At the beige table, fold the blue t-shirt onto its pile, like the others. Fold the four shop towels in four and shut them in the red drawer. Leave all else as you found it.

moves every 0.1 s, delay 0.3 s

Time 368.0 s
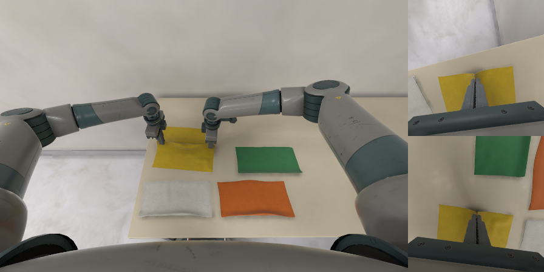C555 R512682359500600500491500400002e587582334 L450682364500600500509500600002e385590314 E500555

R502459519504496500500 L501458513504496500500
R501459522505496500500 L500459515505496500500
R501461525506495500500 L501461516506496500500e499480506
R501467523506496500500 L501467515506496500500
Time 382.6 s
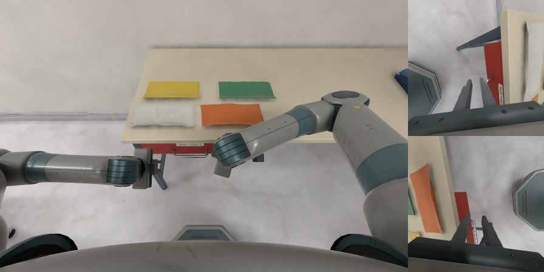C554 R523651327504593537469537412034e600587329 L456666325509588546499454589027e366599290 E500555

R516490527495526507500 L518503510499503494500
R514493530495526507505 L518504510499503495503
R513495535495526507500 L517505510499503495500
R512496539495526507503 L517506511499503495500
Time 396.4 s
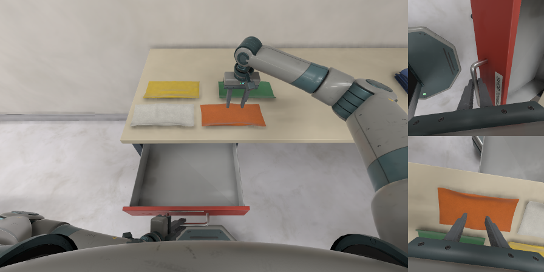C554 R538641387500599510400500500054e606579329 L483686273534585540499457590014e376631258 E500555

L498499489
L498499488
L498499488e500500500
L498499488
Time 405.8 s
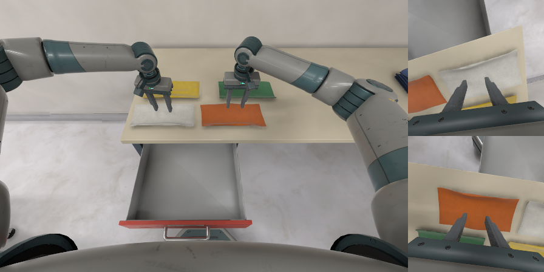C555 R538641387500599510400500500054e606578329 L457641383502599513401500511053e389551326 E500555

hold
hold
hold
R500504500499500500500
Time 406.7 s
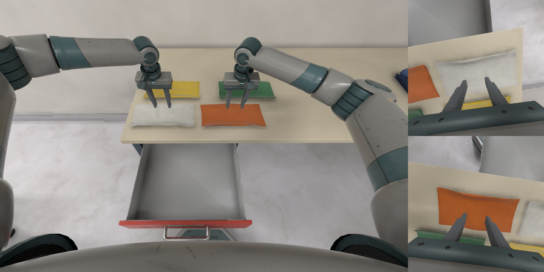C555 R538642387500600509400500499057e606579329 L455641387499600510400499501053e392551328 E500555

R500529504495498500500
R500523502 L500499499
R500514501498499500500
hold
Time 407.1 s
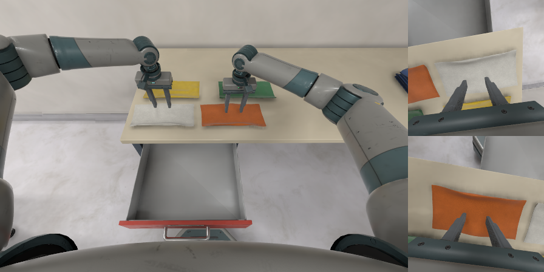C555 R538652389500600502400500497059e602583329 L456641387499600510400499501053e392551328 E500555

hold
hold
hold
hold
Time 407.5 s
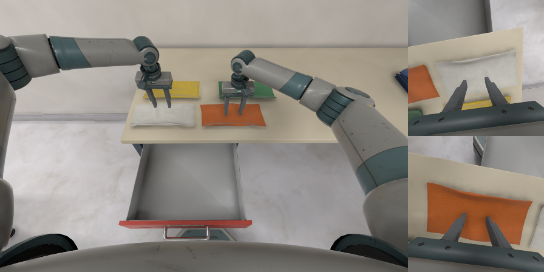C555 R538657390500600500400500496059e599585329 L456641387499599510400499501053e392551328 E500555

hold
R499499499
R498499499
hold
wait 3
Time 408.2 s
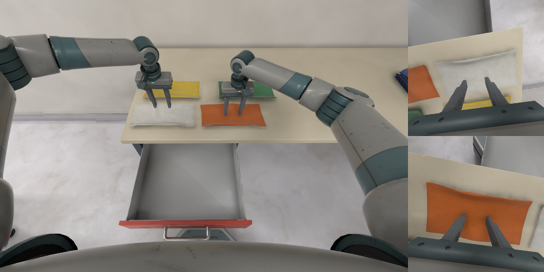C555 R538657390500600500400500496059e599585330 L455641387499600510400499501053e392551328 E500555

R500500499
R500501499
R500503499
R500505499
R500505499500500500495
R501505499
R501506498
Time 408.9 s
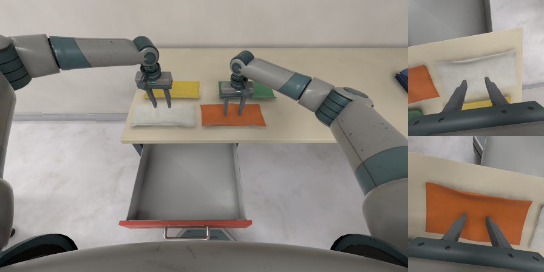C555 R538657390500600500400500496059e598585330 L455641387499600510400499501053e392551328 E500555

R501505498
hold
R501504498500500500500
R501504498500500500490
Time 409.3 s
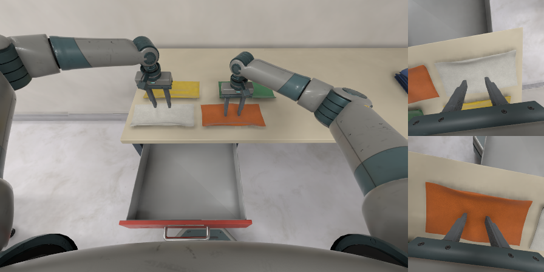C554 R538658390500600500400500496054e598586330 L456641387499599510400499501053e392551328 E500555

R501504498500500500490
R501503498
R501503498500500500503
R501503498500500500496
R501504498
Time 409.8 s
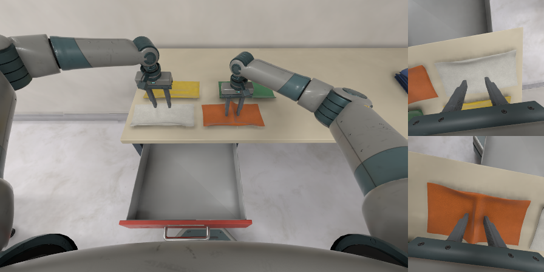C555 R538658390500600500400500496045e598586330 L456641387499599510400499501053e393551328 E500555

hold
hold
R501503498500500500492
hold
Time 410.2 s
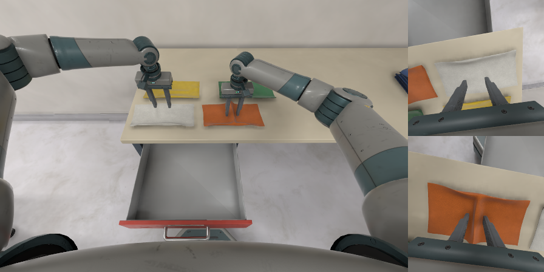C555 R538658390500600500400500496041e598586330 L456641387499599510400499501053e393551328 E500555

R500504498
hold
R500504498500500500494
hold
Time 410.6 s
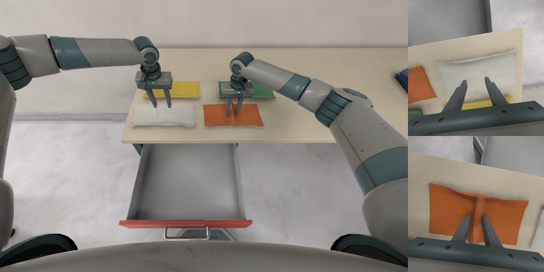C555 R538658390500600501400500496034e598586330 L456641387499599510400499501053e392551328 E500555

R501503498
hold
R501504498499500500493
hold
hold
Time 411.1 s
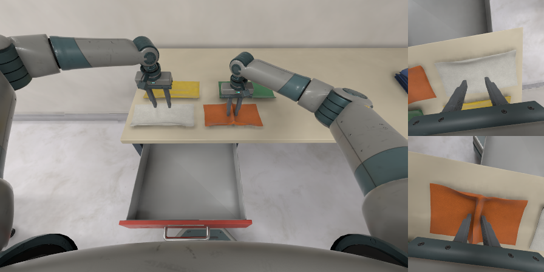C555 R537658390500600501400500496028e598586330 L455641387499599510400499501053e392551328 E500555

hold
R501503498500500500494
hold
R501504498
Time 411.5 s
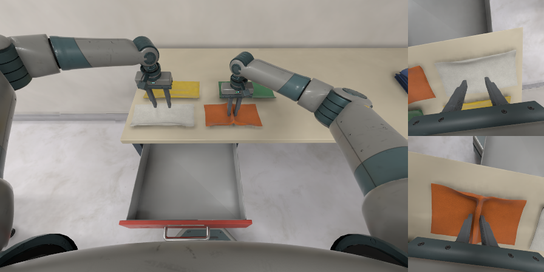C555 R537658390500600500400500496022e598586330 L456641387499599510400499501053e393551328 E500555

hold
R501504498500500500493
hold
hold
hold
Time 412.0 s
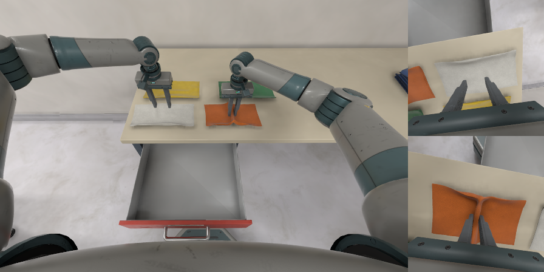C555 R538658390500600500400500496017e598586330 L456641387499599510400499501053e392551328 E500555

R501503497500500500494
hold
R501504497
hold
R500504498499500500494
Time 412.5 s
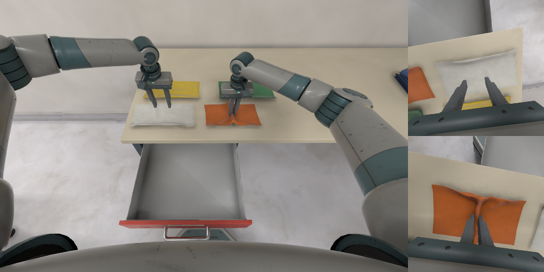C555 R538658390500600500400500496011e598586330 L456641387499599510400499501053e392551328 E500555

hold
hold
hold
hold
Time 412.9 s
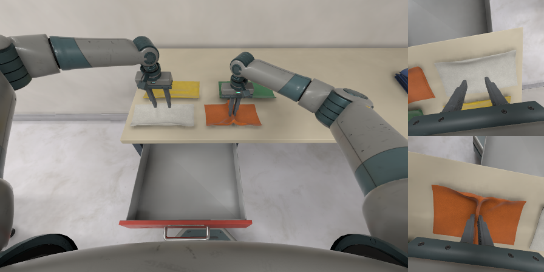C555 R538658390500600501400500496010e599586330 L456641387499599510400499501053e392551328 E500555

R501503497
hold
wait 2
R500497498500500500500
R501494498
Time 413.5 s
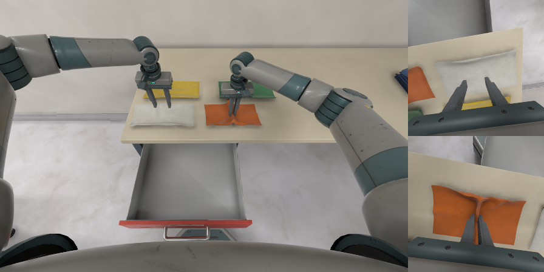C555 R538658390500600500400500496010e598586330 L456641387499600510400499501053e392551328 E500555

R501487498
R501478499
R500469499500500499500
R500462499
R500456498
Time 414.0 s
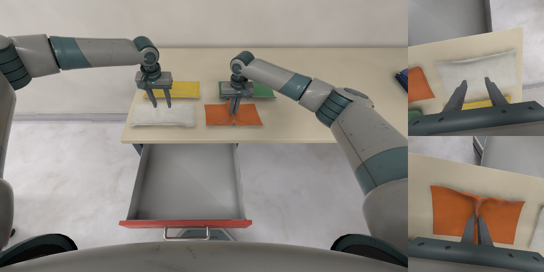C555 R538657389500600500400500496009e599586329 L455641387499600510400499501053e392551328 E500555

R500454497
R499453495500501500500
R499454493
R498457492e501478505
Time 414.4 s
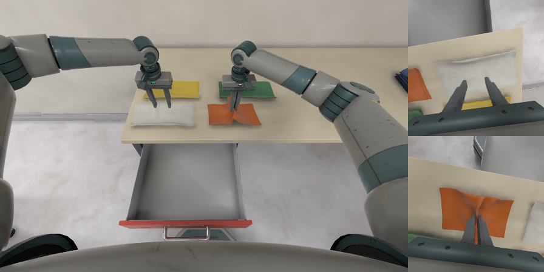C555 R537647389500600500400500496008e600581331 L455641387499599510400499501053e392551328 E500555

R498460490499501500500
R498466483499502500500
R497470476
R497476470e511488498
